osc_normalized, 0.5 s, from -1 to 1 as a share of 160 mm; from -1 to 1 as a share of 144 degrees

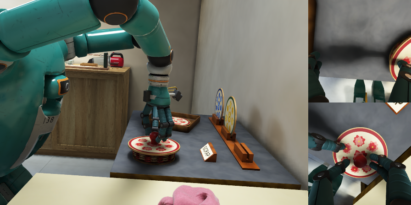R 465 -43 72, 0 1 -100, 65 -76 -1, 47, tips 0 -32 145, 12 32 147, -12 32 147. L 462 108 46, 0 6 -100, 1 -100 -6, 126, tips 0 94 133, 12 -93 134, -12 -94 134. Base. Camera 486 -883 338, -3 98 -20, 100 5 6

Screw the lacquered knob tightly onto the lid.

[-0.002, -0.009, -0.001, 0.003, -0.001, 0.416, 0.25, 0.000, 0.000, 0.000, 0.000, 0.000, 0.000, 0.000, 0.000, 0.000, 0.000, 0.000, 0.000, 0.000, 0.000, 0.000, -1.00, 0.000, 0.000, 0.000, 0.000, 0.000, 0.000, 0.000, 0.000, 0.000, 0.000, 0.000, 0.000]
